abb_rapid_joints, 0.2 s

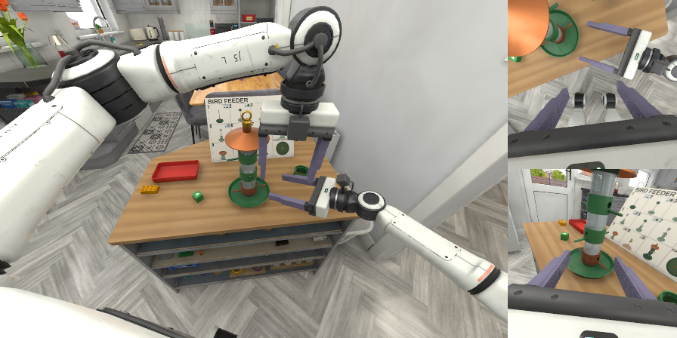R joints 50 32 -69 81 131 -31 -79, 553 43 829, 25 93 -26, 97 -26 0, 92. L joints 103 15 -84 86 -78 100 -98, 452 26 984, 0 0 -100, 16 -99 0, 101. Torso joints 288. Head 16 42. Camera 151 22 1264, 72 20 -67, 27 -96 0
T_ROB_R: MoveAbsJ [50.4,32.5,-68.9,80.8,131.0,-31.0,-79.0], vmax, fine, tool0;
T_ROB_R: g_MoveTo 91.7;
T_ROB_L: MoveAbsJ [103.2,14.8,-83.7,85.8,-77.7,100.4,-97.9], vmax, fine, tool0;
T_ROB_L: g_MoveTo 100.6;
Set_torso [288.1];
Set_head [15.6,42.0];

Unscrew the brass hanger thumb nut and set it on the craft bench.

T_ROB_R: MoveAbsJ [49.2,26.2,-69.4,73.7,132.1,-30.6,-83.7], vmax, fine, tool0;
T_ROB_R: g_MoveTo 82.0;
T_ROB_L: MoveAbsJ [110.2,15.0,-85.9,80.0,-72.0,102.2,-93.5], vmax, fine, tool0;
T_ROB_L: g_MoveTo 93.6;
